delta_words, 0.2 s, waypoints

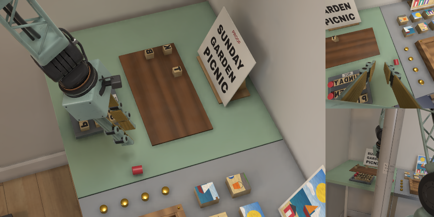R -83 1196 779, 39 92 3, -7 6 -100, 35. Camera 1274, 1 81 58, 100 -1 0

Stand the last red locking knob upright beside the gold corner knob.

R right 13 down 6 near 52 tipnear 3 ccw 10 tipleft 1
